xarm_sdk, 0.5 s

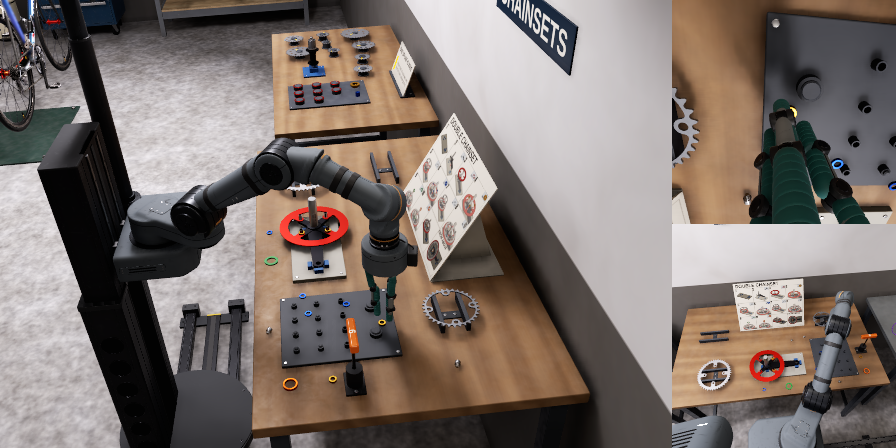R 604 -296 54, 1 1 -100, -67 -74 -1, 23. Base. Camera 448 -1403 1070, 4 82 -57, 100 -8 -5
arm.set_servo_cartesian([603.8, -296.5, 54.4, -179.5, 0.0, -42.3])
arm.set_gripper_position(151)
base.move(0.0, 0.0, 0.0)

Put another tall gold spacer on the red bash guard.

arm.set_servo_cartesian([595.7, -292.1, 35.1, -179.6, 0.0, -42.3])
base.move(0.1, 0.2, 0.0)
